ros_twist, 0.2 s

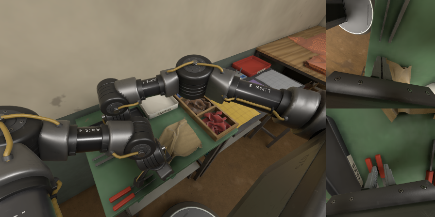R 518 93 44, 0 -1 -100, -100 7 0, 19. L 356 17 27, 0 -31 -95, 100 -3 1, 2. Base. Camera 198 175 615, 52 -43 -74, -60 -80 5

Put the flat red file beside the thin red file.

right_twist: {linear: {x: -0.036, y: -0.101, z: 0.034}, angular: {x: 0.00, y: 0.00, z: 0.00}}
right_gripper: {position: 0.019}
left_twist: {linear: {x: 0.001, y: 0.000, z: -0.002}, angular: {x: 0.05, y: 0.04, z: 0.00}}
left_gripper: {position: 0.003}
cmd_vel: {linear: {x: 0.000, y: 0.000}, angular: {z: 0.00}}
